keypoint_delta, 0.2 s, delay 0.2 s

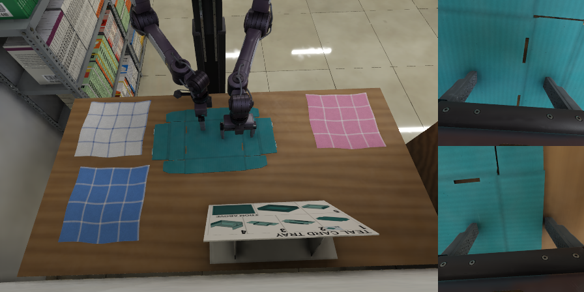R -90 857 601, 0 100 -3, -6 3 100, 110. L 58 856 506, 0 100 0, 100 0 5, 110. Base. Camera 871, -2 88 47, 100 2 0

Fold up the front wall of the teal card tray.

R500500494 L500510501505501500496501501 B500500500
